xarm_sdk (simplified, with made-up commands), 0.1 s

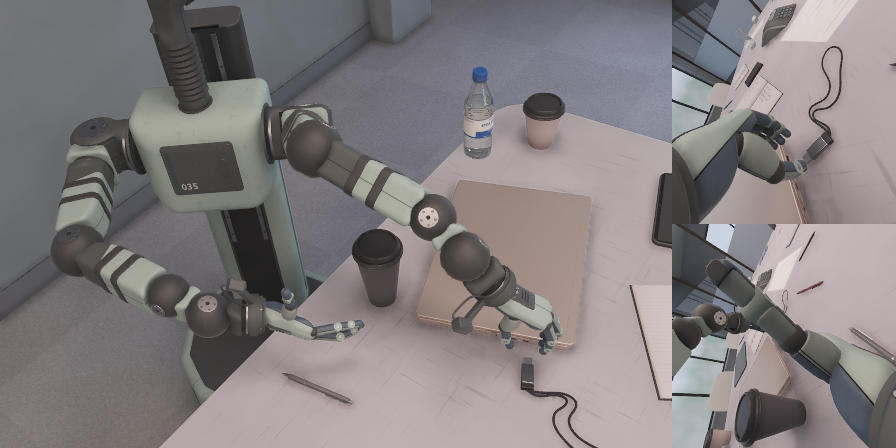R 485 275 139, -59 80 14, 65 57 -51, 81, tips 102 1 27, 19 96 101, 3 98 104, -11 98 99. L 546 566 66, 0 1 -100, -19 -98 -1, 36, tips 13 -15 104, 18 -64 105, 3 -63 105, -11 -64 102. Camera 1186 380 956, -72 -9 -68, -2 99 -11
right.set_servo_cartesian([484.6, 275.4, 138.8, -74.6, -57.8, 23.3])
right.set_gripper_position(850)
right.move_thumb(102.3, 0.7, 26.7)
right.move_index(18.7, 96.4, 101.1)
right.move_middle(3.2, 98.4, 104.3)
right.move_ring(-11.4, 97.6, 99.4)
left.set_servo_cartesian([546.0, 565.9, 66.3, -179.6, 0.0, -11.2])
left.set_gripper_position(382)
left.move_thumb(12.6, -15.0, 104.1)
left.move_index(17.8, -64.2, 105.0)
left.move_middle(2.9, -63.5, 105.1)
left.move_ring(-10.7, -64.5, 101.9)

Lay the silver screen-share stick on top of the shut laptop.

right.set_servo_cartesian([484.3, 275.3, 139.0, -74.6, -57.9, 23.3])
right.move_thumb(102.2, 0.4, 26.8)
right.move_index(18.8, 96.0, 101.3)
right.move_middle(3.3, 98.6, 104.3)
right.move_ring(-11.6, 98.1, 99.2)
left.set_servo_cartesian([564.9, 565.0, 53.0, -179.9, -0.4, -10.7])
left.set_gripper_position(390)
left.move_thumb(12.7, -14.4, 104.1)
left.move_index(17.7, -64.5, 105.0)
left.move_middle(3.0, -63.6, 105.0)
left.move_ring(-10.6, -64.8, 101.8)
